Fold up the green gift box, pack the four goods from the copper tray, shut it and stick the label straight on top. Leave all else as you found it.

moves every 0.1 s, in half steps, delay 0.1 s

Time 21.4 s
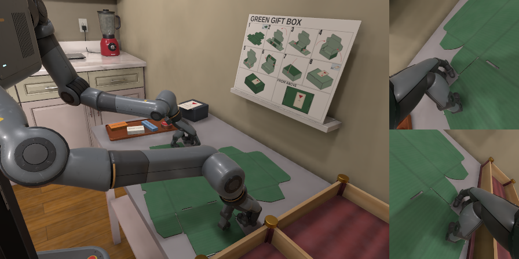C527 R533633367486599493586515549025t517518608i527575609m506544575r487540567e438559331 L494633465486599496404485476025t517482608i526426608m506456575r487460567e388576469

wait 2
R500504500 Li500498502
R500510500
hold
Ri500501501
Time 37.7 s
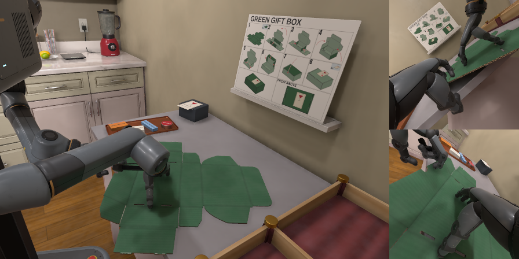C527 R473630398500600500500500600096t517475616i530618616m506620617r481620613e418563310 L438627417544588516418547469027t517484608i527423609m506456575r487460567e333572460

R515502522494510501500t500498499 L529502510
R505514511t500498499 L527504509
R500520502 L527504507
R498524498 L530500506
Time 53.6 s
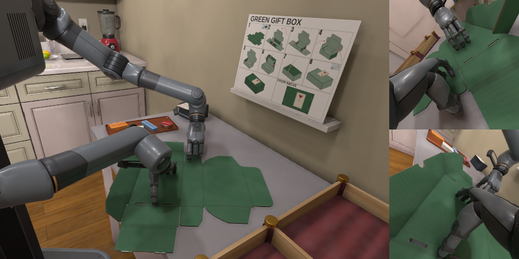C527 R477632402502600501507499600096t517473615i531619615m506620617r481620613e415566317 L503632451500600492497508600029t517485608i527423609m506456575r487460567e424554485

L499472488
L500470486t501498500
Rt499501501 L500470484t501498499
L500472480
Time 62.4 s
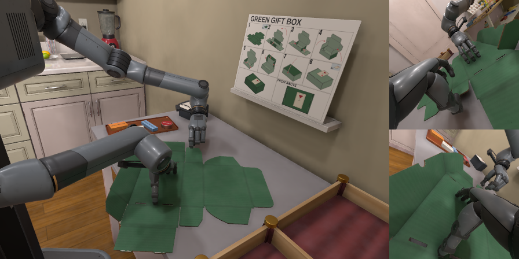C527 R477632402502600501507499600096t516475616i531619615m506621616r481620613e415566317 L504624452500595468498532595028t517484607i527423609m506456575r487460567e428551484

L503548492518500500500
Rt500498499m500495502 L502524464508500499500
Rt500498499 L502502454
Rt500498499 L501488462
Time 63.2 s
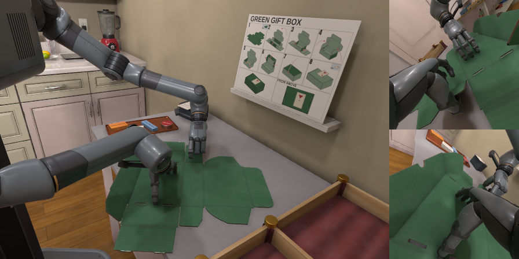C527 R477632403502600501507499600096t517473615i531619615m506620616r481620613e415567318 L504626442500597477498523597028t517484608i527423609m506456575r487460567e425554483

L502476452482500500500
L502488448482500500500
L502502448484500500500
L502514450484500500500
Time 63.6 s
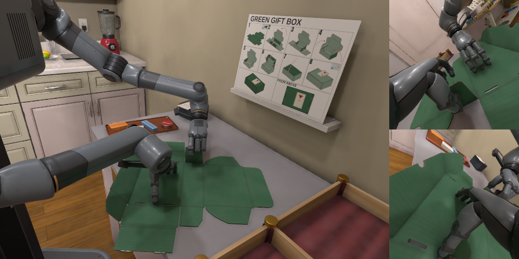C527 R477632403502600501507499600096t517473615i531619615m506620616r481620613e415567318 L504620431501594465498535594028t517484608i527423609m506456575r487460567e425556482

Rm500496503 L501526458488500499500
Rt501499500 L500534466
L502514486508502501500t501500500
L504472513526504505500e496482534
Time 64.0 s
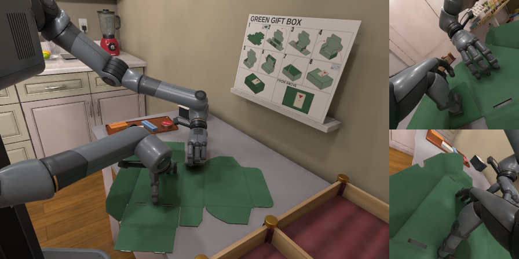C527 R477632403502600502507498600096t517473615i531619615m506620617r481620613e415567318 L504625421501591458498542591027t517484608i527423609m506456575r487460567e427557475

L505444537536504504500e497470558
Rt500499499 L506442551538502505500
L512450562538502505500t499500500
Rm500497501 L519456575537504507500
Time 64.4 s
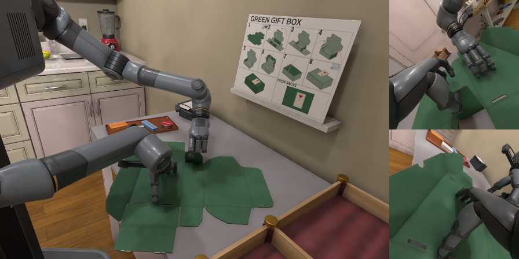C527 R477632403502600502507498600096t517473615i531619615m506619617r481620613e415566318 L504615429498598480499520598027t518484608i527423609m506456575r487460567e427552484

L518468565528504505500
Rm500498501 L510488533514502504500
Rt501501500
hold
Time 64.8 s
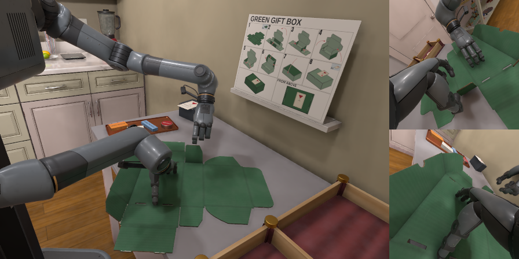C527 R477632403502600502507498600096t516471614i531619615m506619617r481620613e415566318 L507609442495600500501500600027t517484608i527423609m506456575r487460567e430546488

Rt501500500
Rt501499499
Rt500498499
Rt500497498 Lt500502503i500497505m500500504r500500501
Rt500497498m500498502 Lt500509511i501488513m500497520r500501513
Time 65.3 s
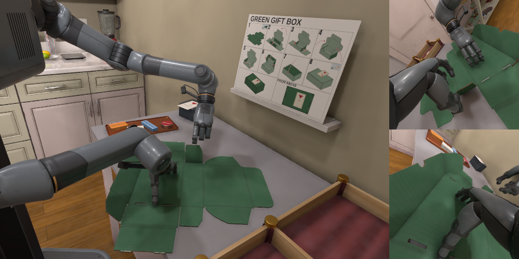C527 R477632403502600502507497600096t517471613i531619615m506620616r481620613e415566317 L507609442494600500501500600028t517484608i527423609m506457575r487460567e430546488

Rt500497498 Lt500519515i502477515m500476541r500487540
Rt500497498 Lt500526510i502476508m500445543r497458552
Lt500519504m500447528r495433538
Rt500498499 Li501494499m500463509r496450516
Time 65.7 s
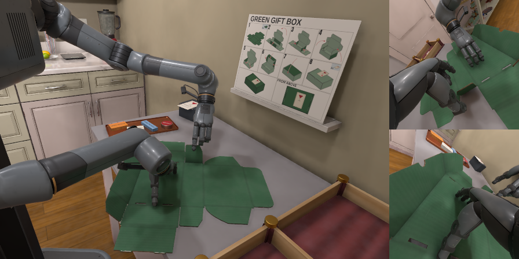C527 R477632402502600503507496600096t516467611i531619615m506621616r481620613e414567317 L507609442494600500501500600089t517509623i529396624m506412625r485423621e430546488

Lm500482500r498475501
Lt500502499m500490499r499490498
hold
Lt500501500m500498500
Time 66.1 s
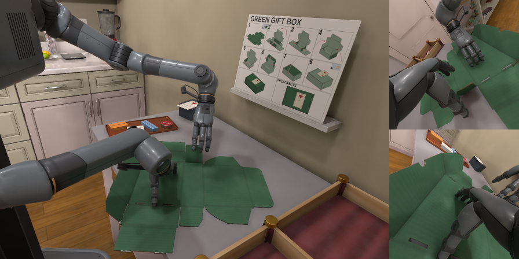C527 R477632402502600503507496600096t516467611i531619615m506621616r481620613e414567317 L507609442494600500501500600096t517512622i529394623m506394625r482396622e430546488

Rm500496502
hold
Lt500497501r500501500
L500504500t500488502i499506502m500506500r501507500
L498506502500500504500t500483502i499511502m500512500r501512500
L498508502499500506500t500485501i499510501m500512500r501512500
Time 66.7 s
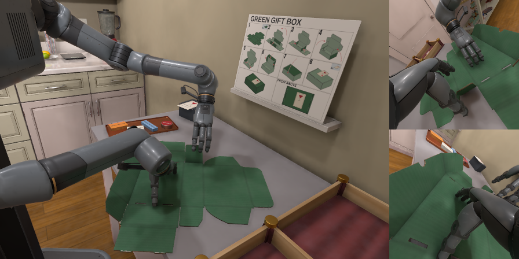C527 R477632402502600503507496600096t516467611i531619615m506621616r481620613e414567317 L507609442494600500501500600093t517506624i529397624m506396625r482398621e430546488

L500510502500500504500t500490500i499511500m500512500r501512500
L498512502501500504500t500491499i499509499m500512500r501512500
Rm500495503 L498510502t500488500i499510500m500512500r501512500
L500508502500500502500t500487500i499510500m500512500r501512500
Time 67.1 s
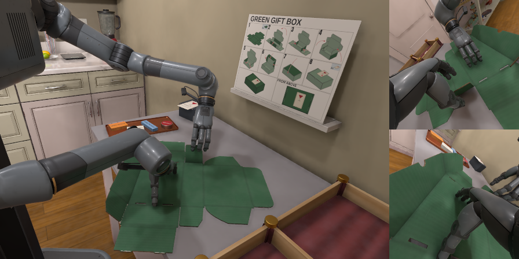C527 R477632402502600503507496600096t516467611i531619615m506621616r481620613e414567317 L506611442491600500501500600059t517489624i527413625m506414625r484415621e431546486

L502508502t500489500i499511500m500512500r501512500
L502508500t500491500i499511500m500512500r501512500
L502508500t500492500i499512500m500512500r501512500
L500510500t500493500i499512500m500505500r500505500
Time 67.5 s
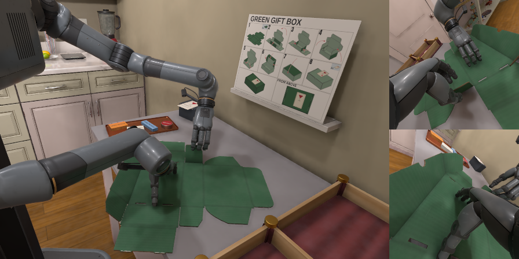C527 R477632402502600503507496600096t516467611i531619615m506621616r481620613e414567317 L506612442490599500501500600035t517478624i526425625m506427625r485428621e431546486

L500508500t500497500i499506500m500506500r500504500
L502508502i500502499m500502499r500502500
L502508502t501493498i500504499m500504499
L502508500t500498500i500502500m500502500
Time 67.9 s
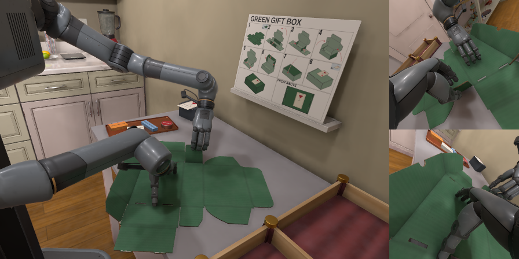C527 R477632402502600503507496600096t516467611i531619615m506621616r481620613e414567317 L505614442490600500501500600023t517473624i525433625m506434624r486434621e431547485

Rm500494503 L500508500t500495499i500504500m500501500
L500508500t501491497i500506498m500503499
L502508500t500502500i500499500m500500501
L502508500i500498501m500499501
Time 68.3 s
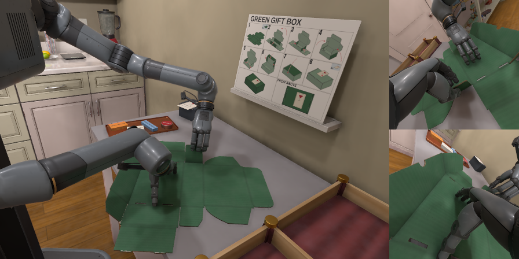C527 R477632402502600503507496600096t516467611i531619615m506621616r481620613e414567317 L505616442490599500501500600011t518465622i525439623m506436624r486435621e431547485

L502508500
L502510500
Rt499499499 L502508500
R498518498 L500508502
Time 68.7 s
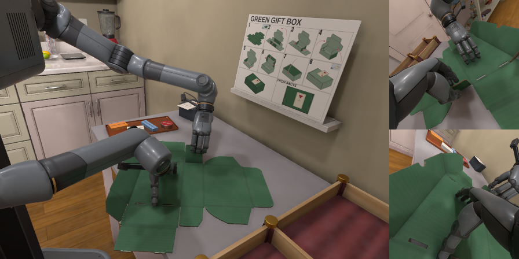C527 R477632402502600503507496600096t516467611i531619615m506621616r481620613e414567317 L505617442490600500501500600020t517471623i525435625m506435625r486435621e431547484

R498522498 L500508502
hold
R497522496
Lt500497500i500505499m500504499r500503500
Lt500496500i499506499m500506499r500505500
